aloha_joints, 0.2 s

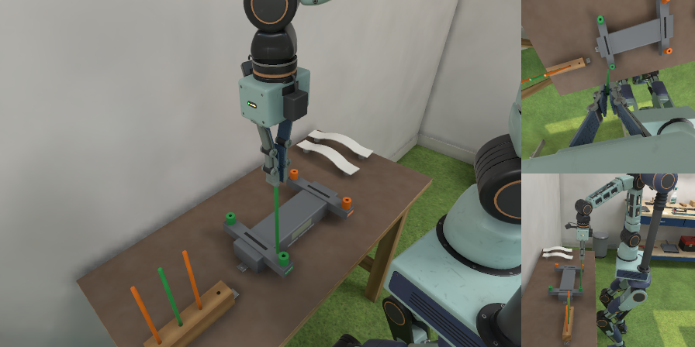R joints -32 1 11 113 -1 66 35, 301 256 345, 0 -1 -100, 16 -99 1, 7. Torso joints 323. Base. Camera -63 535 704, 65 -44 -62, -58 -81 -4
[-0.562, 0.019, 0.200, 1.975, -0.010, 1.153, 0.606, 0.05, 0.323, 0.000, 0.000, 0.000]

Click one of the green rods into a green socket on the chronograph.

[-0.540, 0.007, 0.181, 2.020, -0.006, 1.120, 0.564, 0.00, 0.323, 0.000, 0.000, 0.000]
